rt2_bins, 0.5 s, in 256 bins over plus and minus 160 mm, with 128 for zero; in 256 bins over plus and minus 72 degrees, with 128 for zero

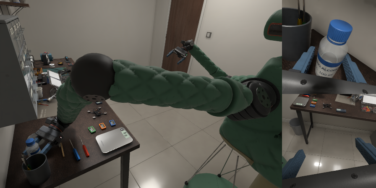R 770 -69 303, -3 85 -52, 93 21 30, 110. L 495 973 42, -53 78 -34, 83 56 0, 60. Camera -86 846 586, 72 -51 -46, -55 -83 7

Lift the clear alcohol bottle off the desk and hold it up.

0 128 129 128 128 128 128 0 128 127 132 128 128 128 174
